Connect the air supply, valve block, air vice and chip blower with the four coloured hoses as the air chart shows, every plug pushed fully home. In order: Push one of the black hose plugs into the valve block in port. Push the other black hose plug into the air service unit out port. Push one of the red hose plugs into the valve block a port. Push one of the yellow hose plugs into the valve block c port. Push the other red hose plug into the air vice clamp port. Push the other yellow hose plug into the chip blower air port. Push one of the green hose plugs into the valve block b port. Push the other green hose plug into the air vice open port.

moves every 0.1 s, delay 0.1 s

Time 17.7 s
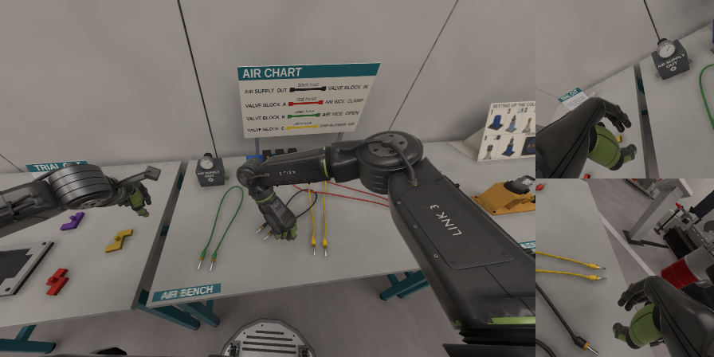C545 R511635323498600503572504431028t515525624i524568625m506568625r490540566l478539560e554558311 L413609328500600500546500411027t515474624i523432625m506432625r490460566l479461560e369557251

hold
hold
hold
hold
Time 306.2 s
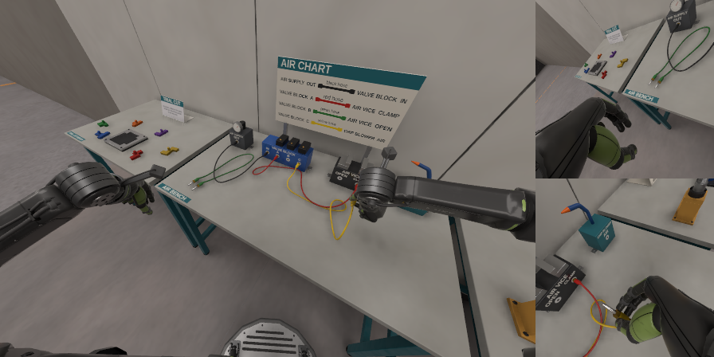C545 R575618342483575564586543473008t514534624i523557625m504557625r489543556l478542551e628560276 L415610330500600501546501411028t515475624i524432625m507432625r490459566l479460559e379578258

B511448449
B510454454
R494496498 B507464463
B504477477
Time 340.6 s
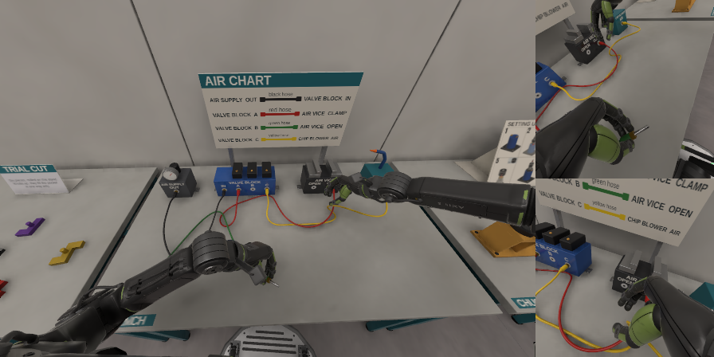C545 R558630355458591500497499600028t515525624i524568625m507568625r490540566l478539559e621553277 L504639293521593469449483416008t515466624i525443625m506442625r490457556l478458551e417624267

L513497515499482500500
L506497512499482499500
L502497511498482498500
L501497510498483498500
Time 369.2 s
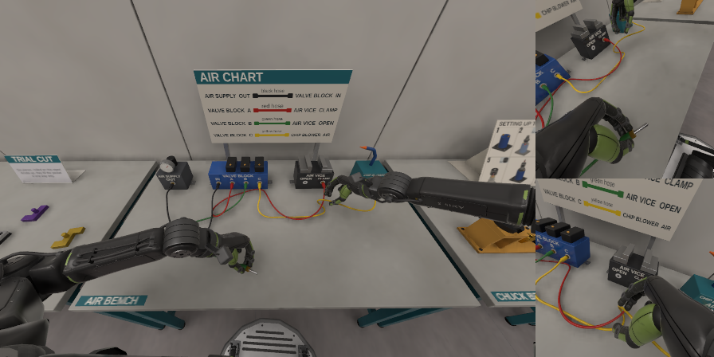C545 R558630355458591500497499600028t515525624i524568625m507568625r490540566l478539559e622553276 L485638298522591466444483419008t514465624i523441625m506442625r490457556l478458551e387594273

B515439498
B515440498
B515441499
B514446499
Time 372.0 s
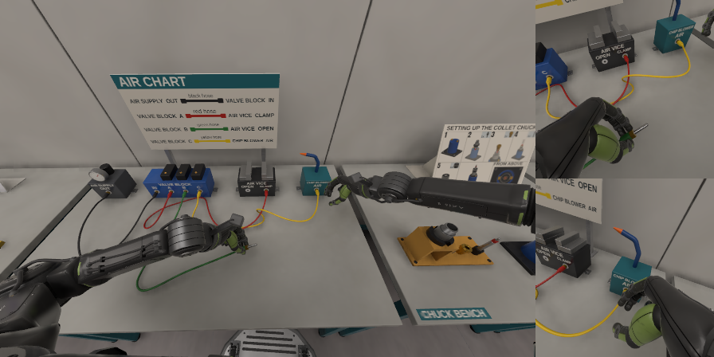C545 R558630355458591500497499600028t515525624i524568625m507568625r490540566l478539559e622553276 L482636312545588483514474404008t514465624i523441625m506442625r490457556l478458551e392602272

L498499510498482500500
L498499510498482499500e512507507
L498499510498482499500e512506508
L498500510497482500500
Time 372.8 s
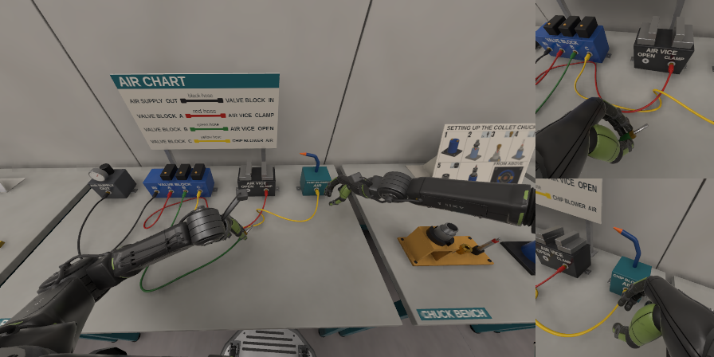C545 R558630355458591500497499600028t515525624i524568625m507568625r490540566l478539559e622553276 L481637323550587501561465429008t513465624i523441625m506442625r490457556l478458551e404610278

L498503516491483502500
L499504515492484501500
L499505516492484501500e517498515
L498506516492484502500e513490519
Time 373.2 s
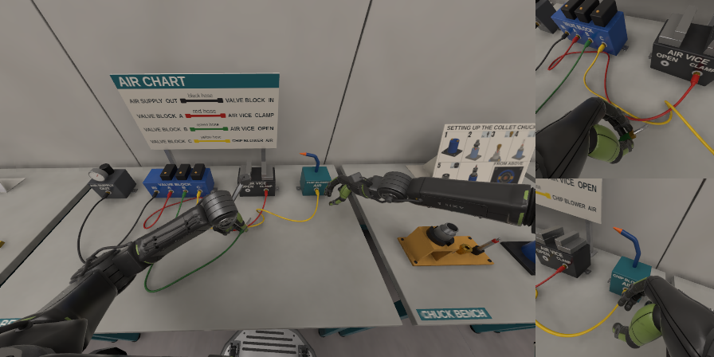C545 R558630354458591500497499600028t515525624i524568625m507568625r490540566l478539559e622553276 L480639331548588501577458452008t513465624i523441625m506442625r490457556l478458551e413611284

L498506515492484502500e510486521
L499506515492484501500e509484521
L499506516491484501500e509483520
L498506516492484501500e510484519
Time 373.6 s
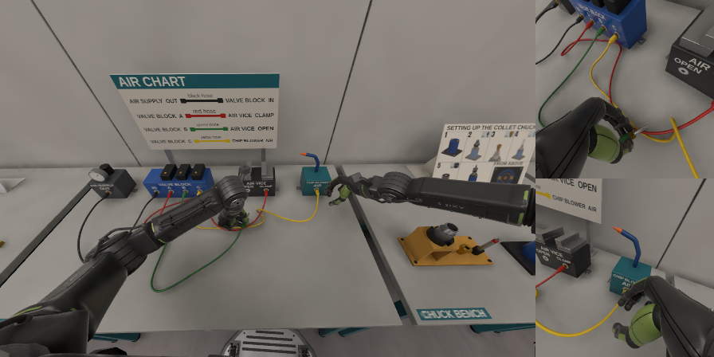C545 R558630354458591500497499600028t515525624i524568625m507568625r490540566l478539559e622553276 L480643338545589501587456478008t513465624i523441625m506441625r490457556l478458551e417605293

L498506516492484501500t505474488i499512495e514490515
L498506515492484501500
L499502508496491501500
L499500501499497501500
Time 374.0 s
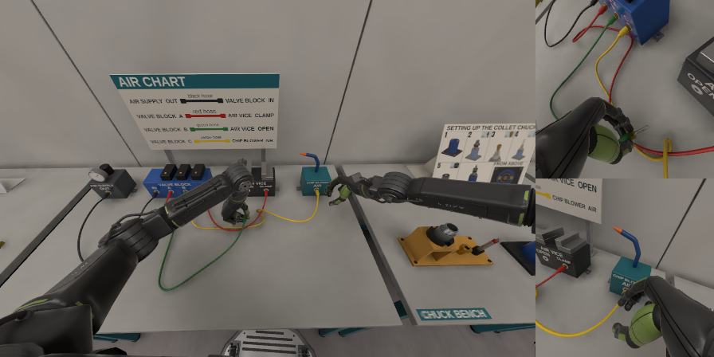C545 R558630354458591500497499600028t515525624i524568625m507568625r490540566l478539559e622553276 L479645344544590501590456501008t513465624i524442625m506441625r490457556l478458551e422602297

Lt505473489i498510496
hold
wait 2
L499499500
L498499500
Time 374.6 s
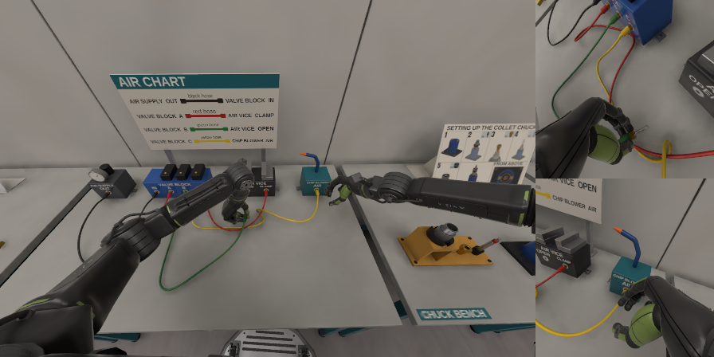C545 R558630354458591500497499600028t515525624i524568625m507568625r490540566l478539559e622553276 L479645344543590501590457502008t513465624i524442625m506441625r490457556l478458551e422602297

hold
hold
hold
Lt506473489m499515492
hold
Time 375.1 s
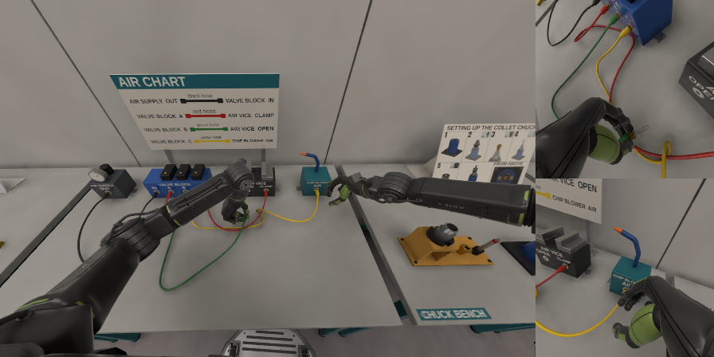C545 R558630354458591500497499600028t515525624i524568625m507568625r490540566l478539559e622553276 L479645344543590501590457502008t513465624i524442625m506441625r490457556l478458551e422602297

hold
hold
hold
hold
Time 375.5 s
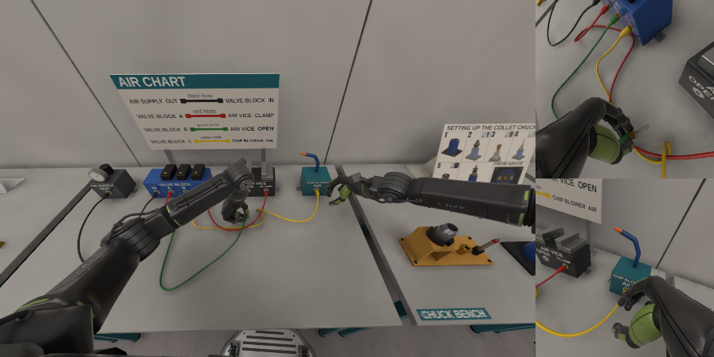C545 R558630354458591500497499600028t515525624i524568625m507568625r490540566l478539559e622553276 L479645344543590501590457502008t514465624i524442625m505442625r490457556l478458551e422602297

hold
L499501514499498500500
L499502529499497499500
L500502535499497499500
L500502534499496500500
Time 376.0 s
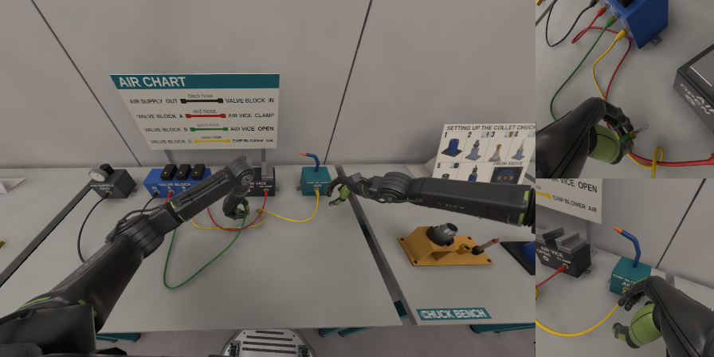C545 R558630354458591500497499600028t515525624i524568625m507568625r490540566l478539559e622553276 L479646353544590501590456505008t514465624i524442625m505442625r490457556l478458551e428599301

L499501528
L499500522501498500500
L499499517t506473489i497512496
L498498512
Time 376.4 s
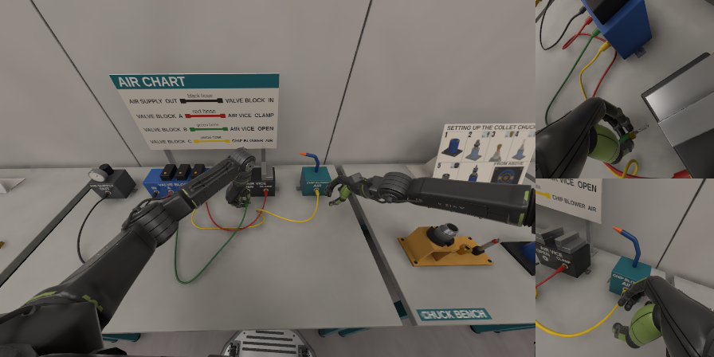C545 R558630354458591500497499600028t515525624i524568625m507568625r490540566l478539559e622553276 L479647365544590502589456509008t514465624i524442625m505442625r490457556l478458551e435595305

hold
L499499501
hold
hold
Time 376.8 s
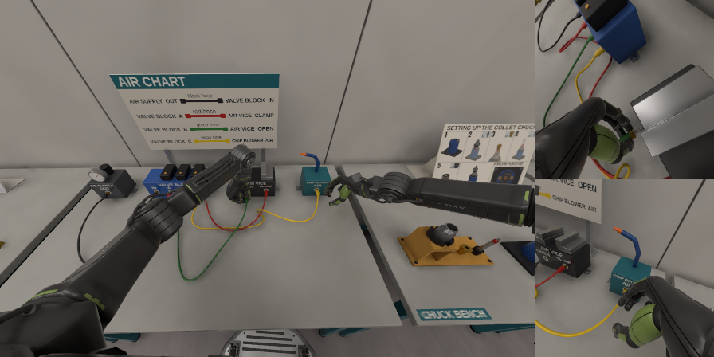C545 R558630354458591500497499600028t515525624i524568625m507568625r490540566l478539559e622553276 L479647367544590502589456509008t514465624i523441625m505442625r490457556l478458551e436594306

hold
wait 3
L499499498507502500500
L499500497514503500500e480508492
L498500497510502500500
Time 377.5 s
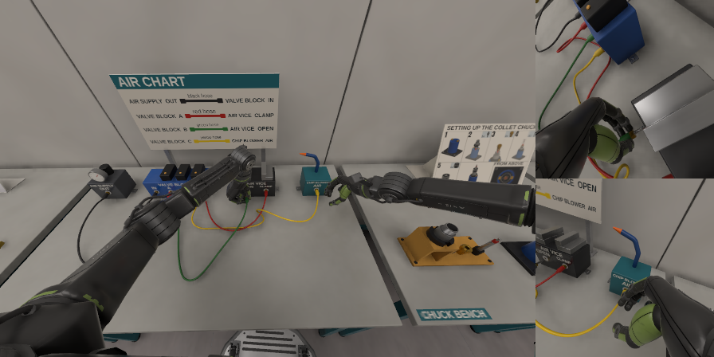C545 R558630354458591500497499600028t515525624i524568625m507568625r490540566l478539559e621553276 L479647367544589511590456502008t514465624i523441625m505442625r490457556l478458551e431596304

L499499498
hold
hold
hold
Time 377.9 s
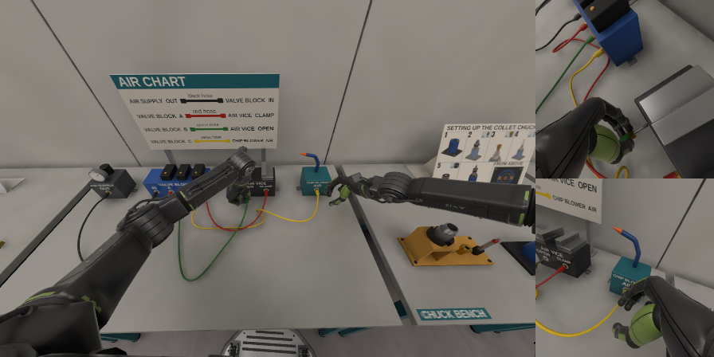C545 R558630354458591500497499600028t515525624i524568625m507568625r490540566l478539559e622553276 L479647367544589513590456500008t514465624i523441625m505442625r490457556l478458551e430596304

hold
Lt504473489i498513495m501513494
L498498498
hold
L499499499
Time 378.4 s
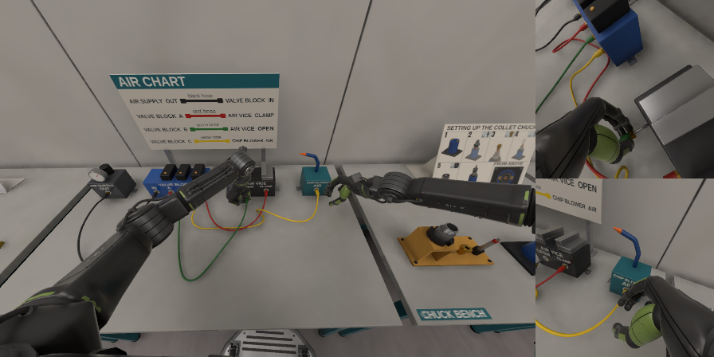C545 R558630354458591500497499600028t515525624i524568625m507568625r490540566l478539559e622553276 L479647367544589513590456500008t514465624i523441625m507442625r490457556l478458551e430596304

hold
hold
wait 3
L499499501t504474489m498515493
L499499503
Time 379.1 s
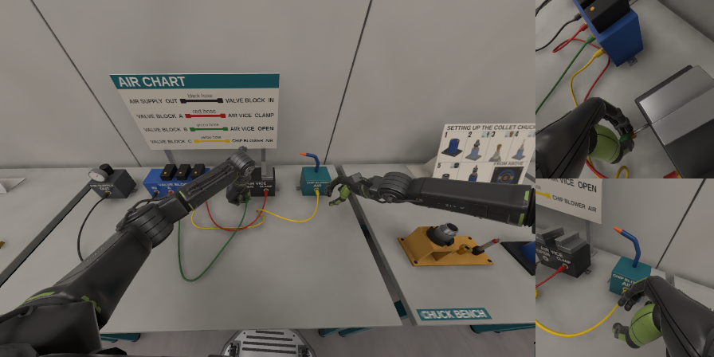C545 R558630354458591500497499600028t515525624i524568625m507568625r490540566l478539559e622553276 L479647367544589512590456500008t514465624i523441625m507442625r490457556l478458551e430596304

L499499504
L499499504
L500499502501500500500
hold
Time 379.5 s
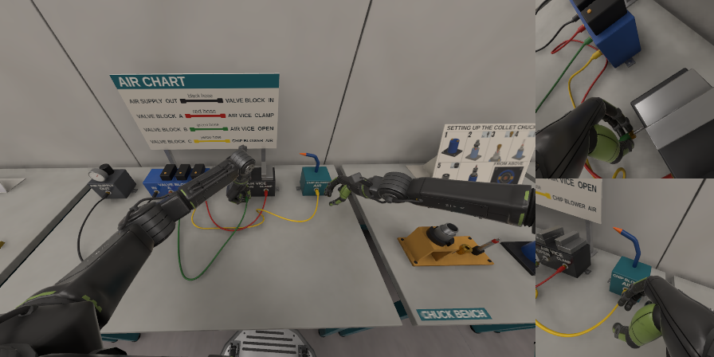C545 R558630354458591500497499600028t515525624i524568625m507568625r490540566l478539559e622553276 L479647369544589513590456500008t514465624i523441625m504442625r490457556l478458551e432596304

hold
hold
L498499502
L498499505
L499498507
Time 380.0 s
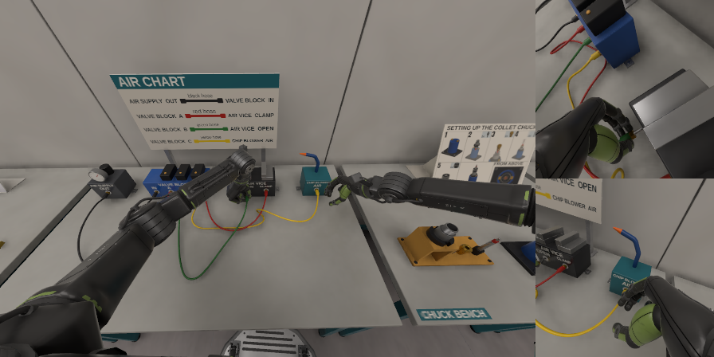C545 R558630354458591500497499600028t515525624i524568625m507568625r490540566l478539559e622553276 L479647370544589513590456500008t514465624i523441625m504442625r490457556l478458551e432595305

L499498507
L499498507
L500498507
L500498505
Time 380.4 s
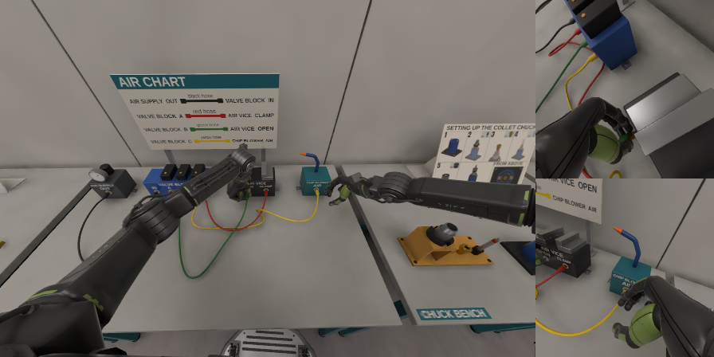C545 R558630355458591500497499600028t515525624i524568625m507568625r490540566l478539559e622553276 L479647373544589513590456500008t513465624i523441625m504442626r490457556l478458551e435594306

hold
hold
L499498500t504484495i499508497m501509496
L499498499t501497499i500501499m500502499
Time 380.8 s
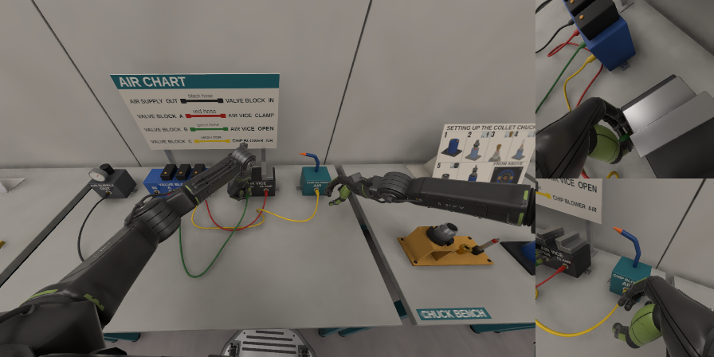C545 R558630354458591500497499600028t515525624i524568625m507568625r490540566l478539559e622553276 L479647373544589513590456500008t513465624i523441625m504442626r490457556l478458551e435594306

L500499499t500502500i500498500m500498500
L500499499t500503500i500496500m499496500
L500499498504500500500t500506500i500494500m500494500r500501501l500501501
L499499496507500500500t501506500i500494500m501494500r500501502l500501504
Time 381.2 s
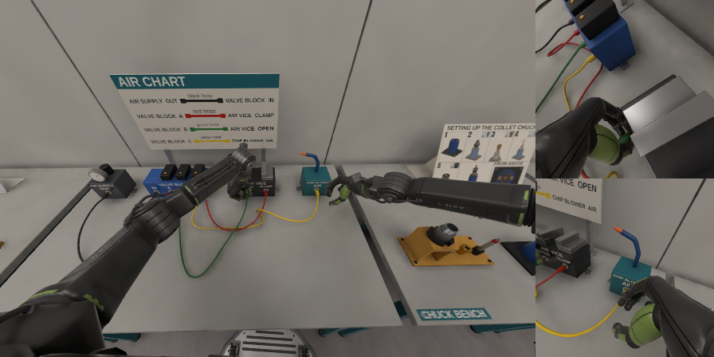C545 R558630354458591500497499600028t515525624i524568625m507568625r490540566l478539559e622553276 L479647373544589515590456499016t513469624i523437625m504438626r490457556l478459551e433595305

L499499493511497501500t502503500i501497500m502496500r500502506l500501503
L499499492514494503500i501500500m502499500r500501504l501501506
L500500491514493503500l501501504
L500500491514493503500r500502503l501501504
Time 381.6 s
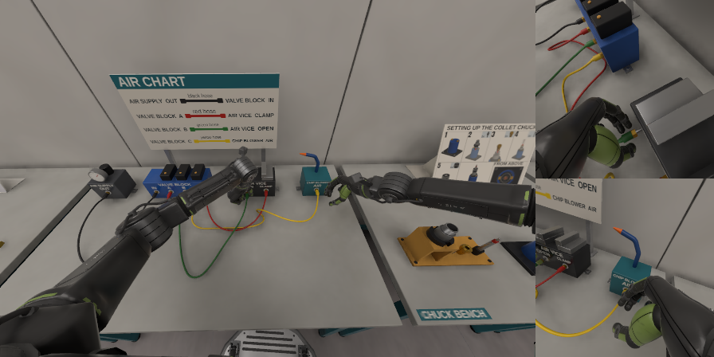C545 R558630354458591500497499600028t515525624i524568625m507568625r490540566l478539559e622553276 L479647371539586534591460498022t515472624i524435625m506434626r490459561l479460557e429600301

L501500490514493503500r500502503l500500502
L500501491514493503500r500501503
L500501491514493504500r500500502l500500501
L500500491514493504500e505515489
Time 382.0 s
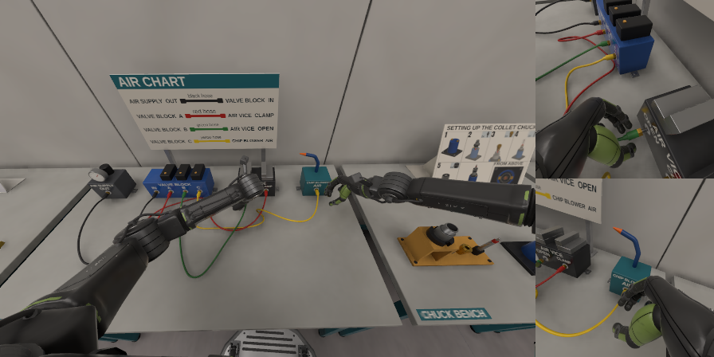C545 R558630354458591500497499600028t515525624i524568625m507568625r490540566l478539559e622553276 L479647368529578556594465500022t515472624i524435625m506434626r490461564l478461559e428604297

L501500491515493503500r500499501e508520486
L501501491514494503500r500499501e509519486
L500500494508496502500e507511491
L499499498
